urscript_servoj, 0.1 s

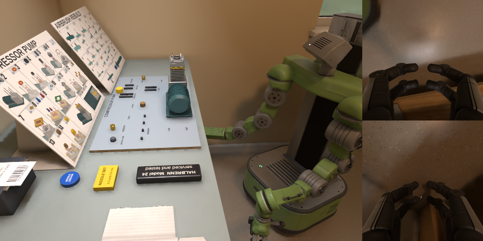R joints 51 12 19 46 156 87 79, 371 -548 51, 5 -3 -100, 91 41 4, 15, tips 18 -15 147, 18 16 146, -18 16 147, -18 -15 147. L joints 6 -14 67 59 122 145 -10, 490 238 288, 0 0 -100, 60 80 0, 16, tips 18 16 130, 18 -16 130, -18 -15 131, -18 15 131. Torso joints 112. Base. Camera 1023 625 1278, -35 -76 -55, -91 42 0
servoj([0.8913, 0.2066, 0.3318, 0.7999, 2.7225, 1.5175, 1.3769]) # right
rq_move(224) # right
set_thumb([0.018, -0.015, 0.147]) # right
set_index([0.018, 0.016, 0.146]) # right
set_middle([-0.018, 0.016, 0.147]) # right
set_ring([-0.018, -0.015, 0.147]) # right
servoj([0.0973, -0.2516, 1.1677, 1.0304, 2.1315, 2.5305, -0.1770]) # left
rq_move(223) # left
set_thumb([0.018, 0.016, 0.130]) # left
set_index([0.018, -0.016, 0.130]) # left
set_middle([-0.018, -0.015, 0.131]) # left
set_ring([-0.018, 0.015, 0.131]) # left
set_torso([0.112])
set_base([0.000, 0.000, 0.0000])

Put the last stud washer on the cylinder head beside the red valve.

servoj([0.8939, 0.2155, 0.3204, 0.7915, 2.7322, 1.4988, 1.3848]) # right
rq_move(225) # right
set_middle([-0.018, 0.015, 0.147]) # right
rq_move(222) # left
set_ring([-0.018, 0.015, 0.130]) # left
set_base([0.000, 0.000, -0.0001])
